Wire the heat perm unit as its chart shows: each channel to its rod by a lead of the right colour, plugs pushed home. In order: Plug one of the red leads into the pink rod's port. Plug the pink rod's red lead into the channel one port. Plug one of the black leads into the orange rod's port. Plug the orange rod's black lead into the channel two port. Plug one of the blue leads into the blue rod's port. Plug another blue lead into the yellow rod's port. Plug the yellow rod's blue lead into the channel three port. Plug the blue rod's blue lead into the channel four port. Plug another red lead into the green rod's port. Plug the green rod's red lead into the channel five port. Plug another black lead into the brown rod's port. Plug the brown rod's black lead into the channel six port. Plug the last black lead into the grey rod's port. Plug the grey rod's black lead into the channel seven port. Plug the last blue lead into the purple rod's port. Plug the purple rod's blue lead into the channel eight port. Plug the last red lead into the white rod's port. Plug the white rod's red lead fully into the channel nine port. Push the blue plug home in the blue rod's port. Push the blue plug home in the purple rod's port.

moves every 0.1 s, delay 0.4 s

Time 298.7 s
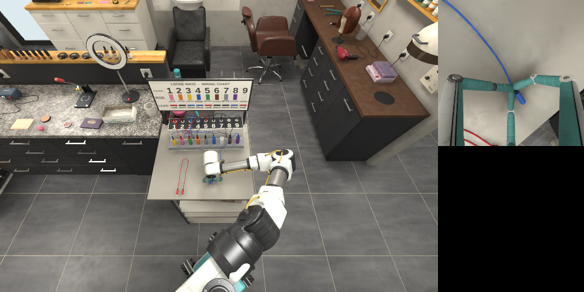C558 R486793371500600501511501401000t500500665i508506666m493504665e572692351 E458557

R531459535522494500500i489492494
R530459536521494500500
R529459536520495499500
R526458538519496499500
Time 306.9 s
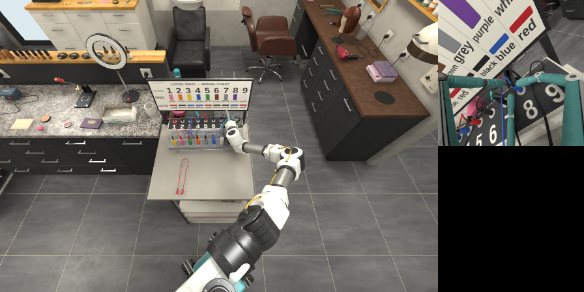C558 R515752472493541591528588463027t500480668i516509667m482510668e578686348 E458557

R501461480498500499500m502498499
R495459469496500499500
R488466456493500498500
R483474448491500498500
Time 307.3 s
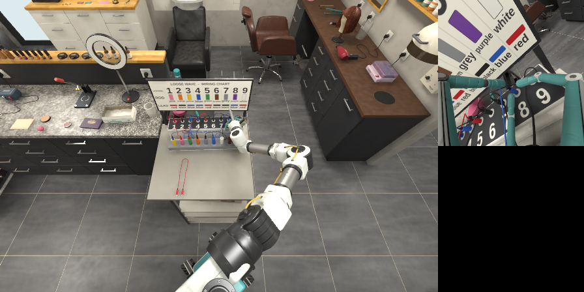C558 R520747469493540591528588463026t500482667i516509667m483511668e584679347 E458557

R478483444490500497500
R476487443489500497500
R474492442489500497500
R473497443490499497500
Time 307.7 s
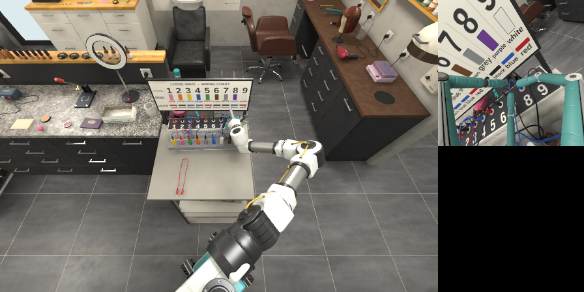C558 R518735458493545589530586458025t500482667i516509667m484509667e590667345 E458557

R470505444491499497500
R468512447491500497500
R467517449492500498500
R466521451492500498500
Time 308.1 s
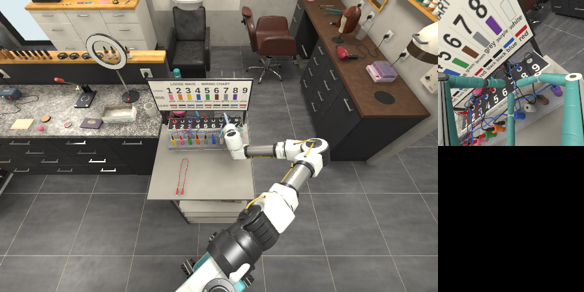C558 R510732439495556583532579448025t500482667i516509667m484509667e592662344 E458557

R466523452493500498500
R465524453493500498500
R465524453493500498500e474537508
R465523453493500498500
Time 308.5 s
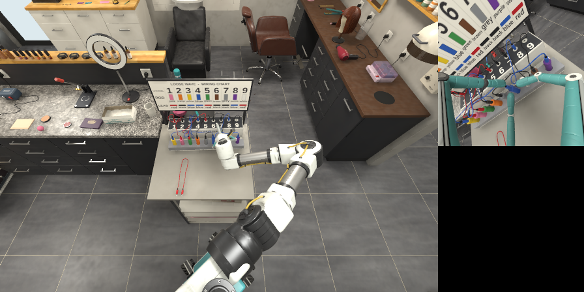C558 R499737421496564577535573441025t500482667i516509667m484509667e589668346 E458557

R464523454493499498500
R462525455492499498500
R461526458492499498500
R459527461491500498500
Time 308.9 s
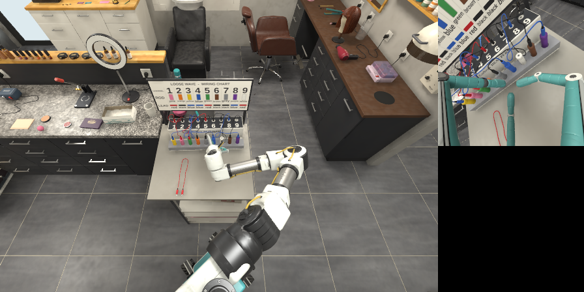C558 R488746405497571571537567435025t500482667i516509667m484509667e581682349 E458557

R457528465491500498500
R454528467491499498500
R454530469490499498500
R454530469490499498500
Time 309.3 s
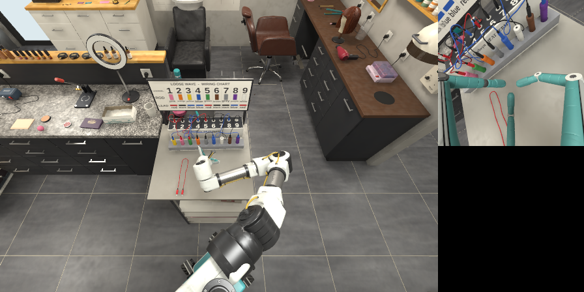C558 R475755390498577564539560430025t500482667i516509667m484509667e568696350 E458557

R454529470490499498500
R454529470491499498500
R457527472491499498500
R462523476492499499500
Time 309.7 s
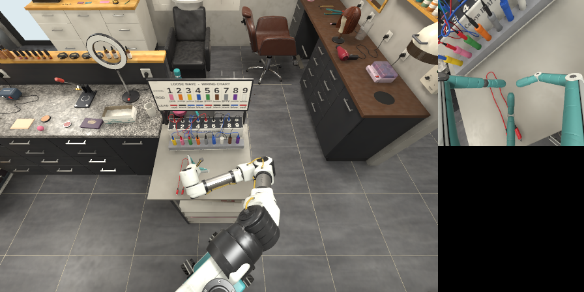C558 R460766378500584555541550424025t500482667i516509667m484509667e552709350 E458557

R476515484
R488507491
hold
R500499498500500500500
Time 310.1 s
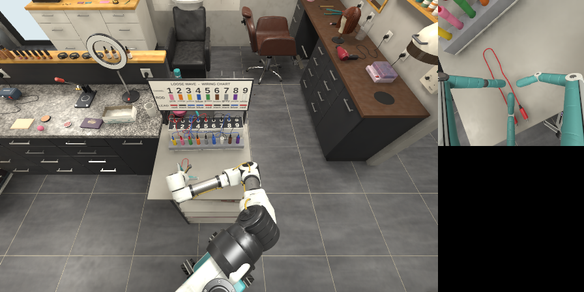C557 R445777368502589545543540419025t500482667i516509667m484509667e536717347 E458557

hold
hold
R500505494493500500500
R499511489486500501500
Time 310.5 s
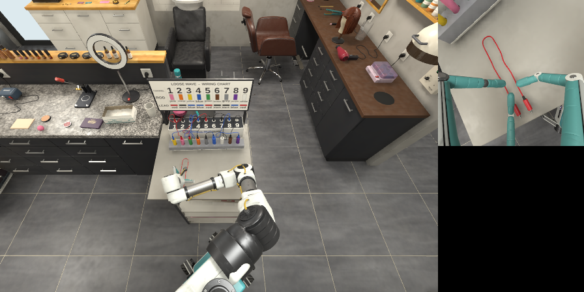C557 R441780366502591542543538418025t500482667i516509667m484509667e530720346 E458557

R499516485480500501500
R499517483479500501500
R499518482479500501500
R498518483480500501500
R498518486483500501500
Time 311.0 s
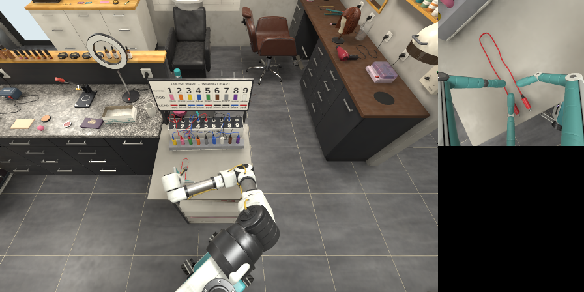C557 R441782364502593537543532416025t500482667i516509667m484509667e530720346 E458557

R499517490488500501500t500503500i498499500m502499500
R499515494492500501500t500505500i496498500m504498500
R500512496t500505500i496498500m504498500
R500507497t500505500i496498500m504498500
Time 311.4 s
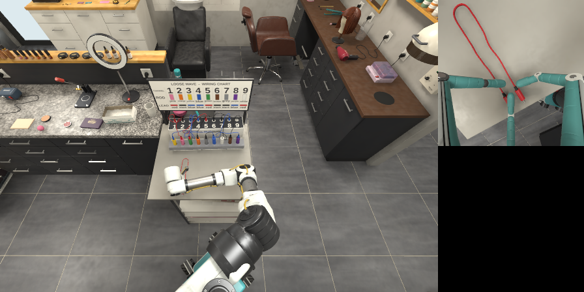C557 R441789357501599513543511410025t500482667i516509667m484509667e531720346 E458557

R500503498t500505500i496497500m504498500
R500500499500500500500t500505500i496497500m504498500
Rt500505500i501500500m499500500
Rt500505500i501501500m499501500
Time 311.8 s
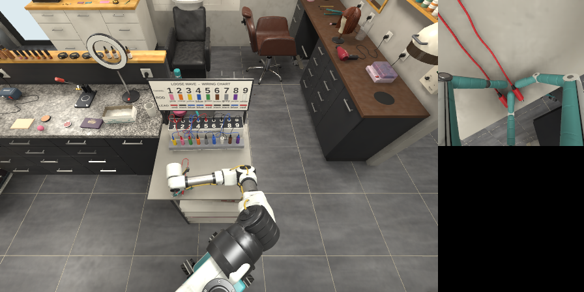C557 R440795354500600501543501410016t500486667i513508667m487507667e531721345 E458557

Rt500505500
Rt500505501
Rt500504501
Rt500499500i499499499m501499499
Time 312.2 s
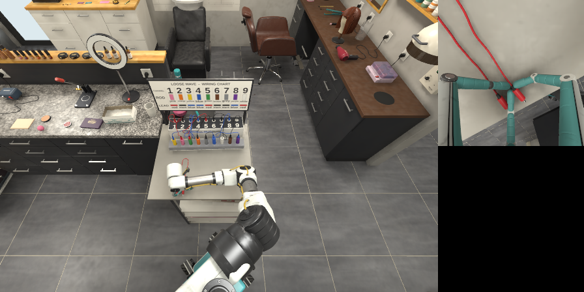C557 R440795354500600500543500410009t500492667i511506668m489506668e531721345 E458557

Rt500502498i495497497m505497498
Rt500504497i492495496m507496496
Rt500505497i492496496m506496497
Rt500503499i495497498m502499499
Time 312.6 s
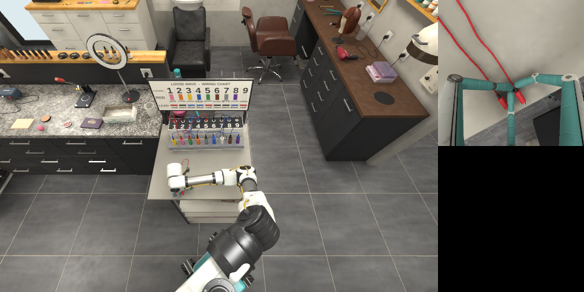C557 R440795354500600500543500410006t500499668i512507668m489507668e531721345 E458557

R500499499t500502500i497498499
hold
R500500499t500502499
hold
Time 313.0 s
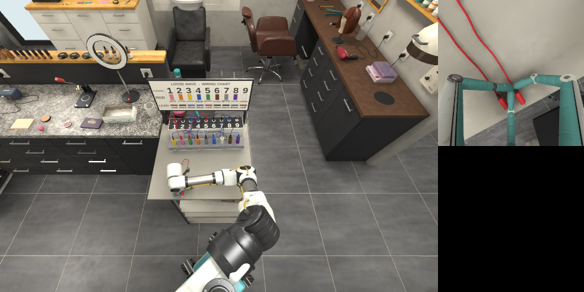C557 R440796353500600500543500410001t500499666i510506667m492504666e531721344 E458557

hold
Rt500503499i495497498m503498499
R500499499t500504498i494496497m504497498
R501490500t500507496i490494495m508495496
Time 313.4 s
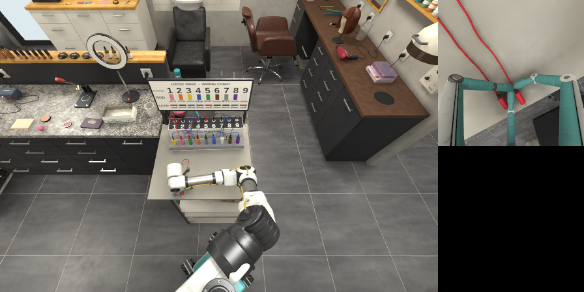C557 R440796354500600500543500410002t500500667i510506667m492505666e531721345 E458557

R502477501501500500500t500511493i486491491m513492492
R509467510505500500500t500509494i488493493m510494494
R519465521509500499500t500506497i492495496m506496497
R528467532513501498500i493495496
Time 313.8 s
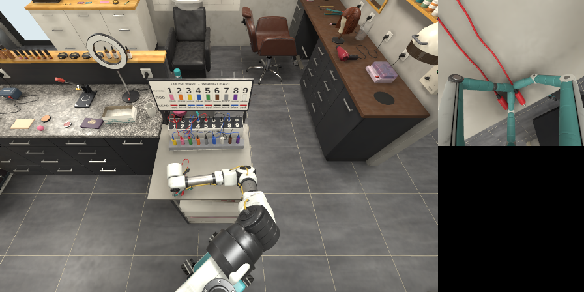C557 R440796354500600500543500410001t500500667i510506667m492505666e531721345 E458557

R533469539515501498500
R536470541517501498500
R536470542517501498500
R536470542518501498500e533481506
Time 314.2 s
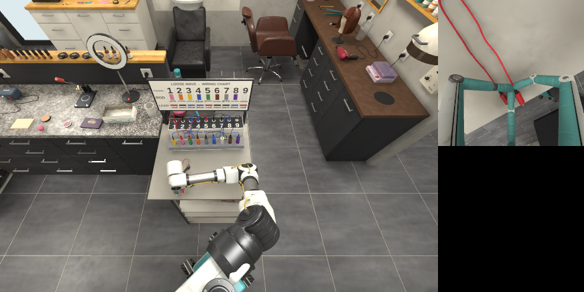C557 R443787357500600505543504410000t500501666i508506667m493504666e534718347 E458557

R536470543518501498500e533480505
R537470543518500498500e533480503
R537470543518500498500e533478503
R537471543520501498500e533478501
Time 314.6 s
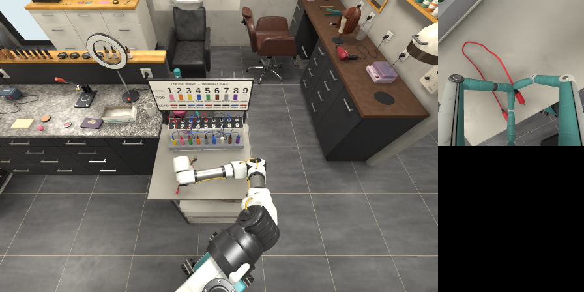C557 R455777372502597523542520411000t500500667i508506667m493504667e544711351 E458557

R536473544521501498500
R536476543523501498500
R535478543523501498500
R534480541524501498500
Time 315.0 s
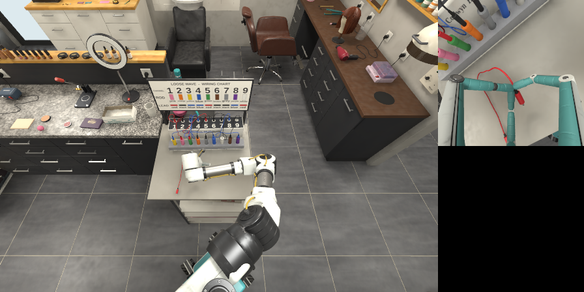C557 R467766389504590543542537417000t500500667i508506667m493504667e555704352 E458557

R532481541524501498500
R532482540524501498500
R530483540524500498500
R528486543524500498500
